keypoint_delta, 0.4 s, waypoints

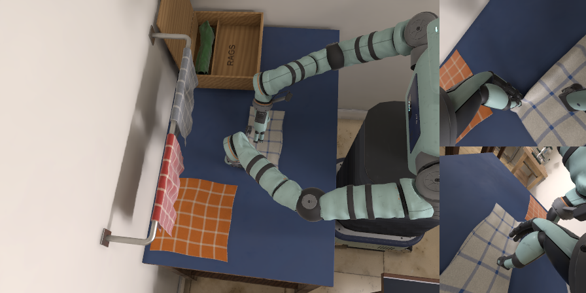R 31 1305 589, 3 100 6, -32 7 -94, 46, tips 13 10 105, 18 69 105, 4 69 105. L -38 1341 489, 53 85 -3, 84 -53 -11, 0, tips 12 -34 105, 21 -40 105, 4 -43 106. Base. Camera 1364, -8 92 38, 100 9 0

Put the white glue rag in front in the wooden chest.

R509530495481505494507496478t500500500i500500500m500501501 L500500500t503483493i495509496m500507497 B500500500
